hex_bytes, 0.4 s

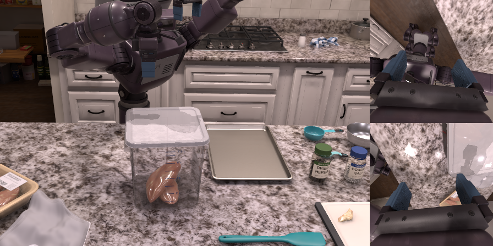R -102 435 1231, -1 100 -2, 12 -2 -99, 94. L 21 348 1606, 0 100 0, -68 0 -74, 94. Camera 782, 1 45 89, 100 -3 0

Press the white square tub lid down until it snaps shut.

done
